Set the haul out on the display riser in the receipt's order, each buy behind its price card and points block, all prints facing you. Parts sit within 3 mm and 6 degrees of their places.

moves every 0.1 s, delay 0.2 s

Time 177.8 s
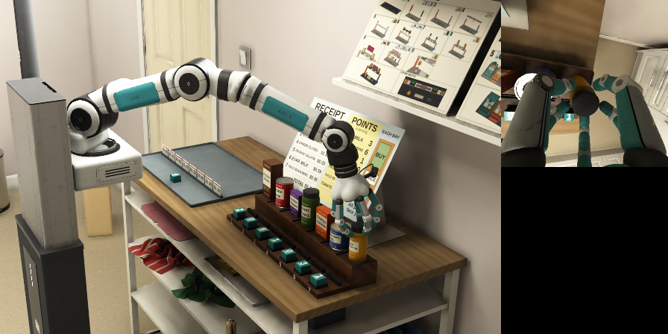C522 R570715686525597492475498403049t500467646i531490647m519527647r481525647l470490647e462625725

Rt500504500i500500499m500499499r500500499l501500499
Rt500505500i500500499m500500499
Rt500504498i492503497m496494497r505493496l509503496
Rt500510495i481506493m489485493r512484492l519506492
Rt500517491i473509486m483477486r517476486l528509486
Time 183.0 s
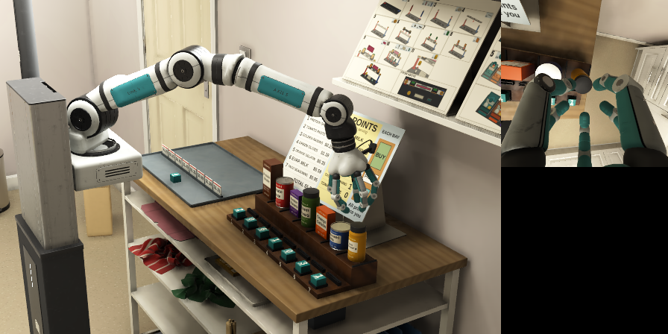C522 R565698687522597492474498403053t500465647i533489647m520528647r480528647l467489647e457613727

R488510503
R493505502
hold
hold
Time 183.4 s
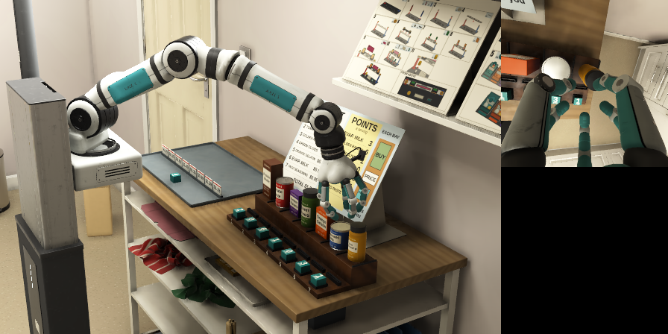C522 R559704689522597492474498403053t500465647i533489647m520528647r480528647l467489647e455610728

hold
Rt500497501i504499501m502502501r498502501l496499501
Rt500484504i518494504m509513504r490513504l480494505
Rt500469504i545485502m520528504r479528504l448483499
Rt500455500i564479490m528539500r474535501l437480491
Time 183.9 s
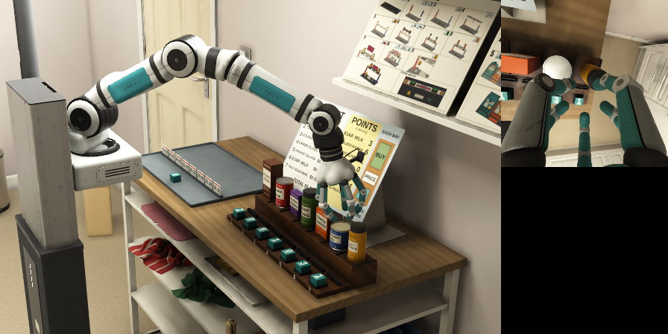C522 R559704689522597492474498403060t500461648i537488648m522531648r478531648l463488649e455610728

Rt500461497i557481484r476533496l444482483
Rt500476496m516521495r484522495l464489481
Rt500487496l482494487
Rt500494498i509497492
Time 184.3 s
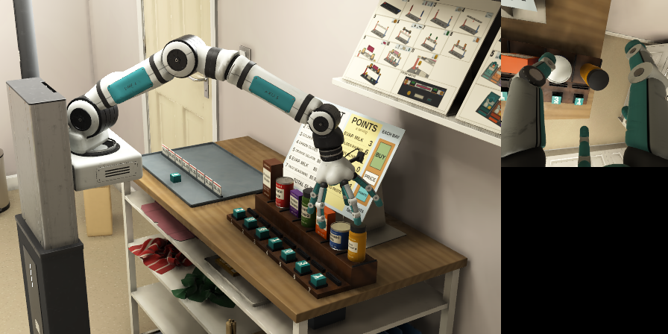C522 R559704689522597492474498403153t500414648i602467638m549568649r450568648l396466637e455610728

Ri507498494l493498494
Rt500501500i506498494l496499496
R496498504500499500500t500508500m498498500r502497500
R492496511500497501500t500511500m496495500r504495500
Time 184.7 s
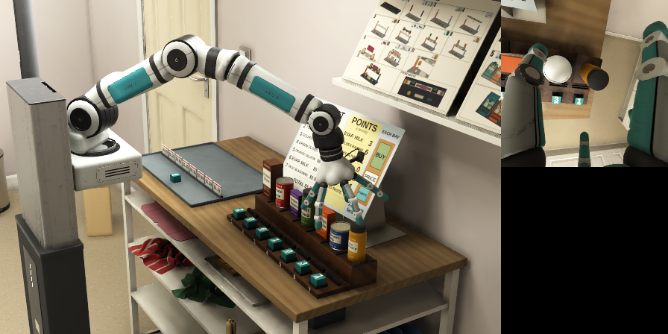C522 R559704689522597492474498403158t500409646i611464631m553572647r447573647l389464631e455610728

R488495519499494501500t500512500m494492500r506492500
R483495526499491501500t500510500m494491500r506492500
R478496534499488501500t500507500m494491500r506492500
R473496541498486502500t500505500m494491500r506492500
